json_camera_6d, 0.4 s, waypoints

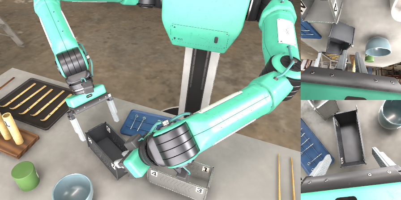R -156 83 755, 31 90 30, -75 42 -51, 110. L -70 153 635, -57 32 75, -54 54 -64, 22. Camera 646, 1 -77 -64
{"right": {"position": [-0.156, 0.083, 0.755], "rotation": [0.585, 0.068, -0.808, -0.750, 0.424, -0.507], "gripper": 0.110}, "left": {"position": [-0.070, 0.153, 0.635], "rotation": [0.614, 0.778, 0.133, -0.544, 0.539, -0.643], "gripper": 0.022}}

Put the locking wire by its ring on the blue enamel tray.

{"right": {"position": [-0.143, 0.123, 0.770], "rotation": [0.578, 0.072, -0.813, -0.756, 0.422, -0.500], "gripper": 0.092}, "left": {"position": [-0.080, 0.165, 0.649], "rotation": [0.614, 0.778, 0.133, -0.544, 0.539, -0.643], "gripper": 0.022}}
